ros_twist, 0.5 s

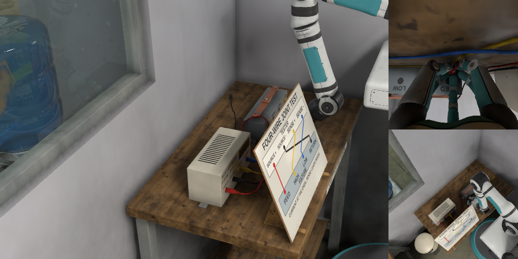R 475 -20 25, 72 -6 -69, 61 54 58, 20, tips 0 -16 147, 18 -5 147, 12 16 147, -11 15 147, -17 -6 147. Base. Camera -12 1611 1069, 38 -77 -51, -91 -42 -5

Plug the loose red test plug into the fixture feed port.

twist: {linear: {x: -0.006, y: -0.002, z: -0.007}, angular: {x: 0.00, y: 0.00, z: 0.00}}
gripper: {position: 0.008}
thumb: {thumb_x: 0.000, thumb_y: 0.003, thumb_z: -0.001}
index: {index_x: -0.012, index_y: 0.003, index_z: 0.000}
middle: {middle_x: -0.008, middle_y: -0.011, middle_z: 0.001}
ring: {ring_x: 0.002, ring_y: -0.002, ring_z: -0.001}
little: {little_x: -0.001, little_y: 0.000, little_z: -0.001}
cmd_vel: {linear: {x: 0.000, y: 0.000}, angular: {z: 0.000}}
